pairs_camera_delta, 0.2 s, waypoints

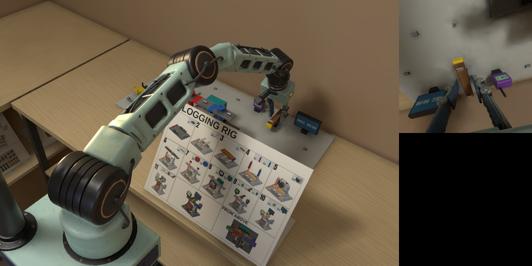R 280 -67 1336, 17 50 85, -79 -44 42, 36. Base. Camera 912, 5 -73 -69

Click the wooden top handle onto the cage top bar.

position x=+0 y=+0 z=+0 grip=-36 | base forward=+0 left=+0 turn_left=+0.0
